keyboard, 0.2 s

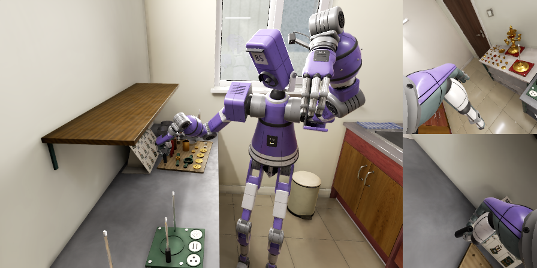R -203 603 1174, 0 99 16, -100 1 -9, 6, tips 15 30 124, 16 58 125, 7 45 63, -10 43 56. L 272 163 595, 0 100 0, 39 0 92, 96, tips 15 12 123, 21 -106 124, 4 -106 125, -13 -107 122. Base. Camera 783, 0 38 93, 100 0 0

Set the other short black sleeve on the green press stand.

R> d3 r13 s46 q7 x6 thumb 1 1 0
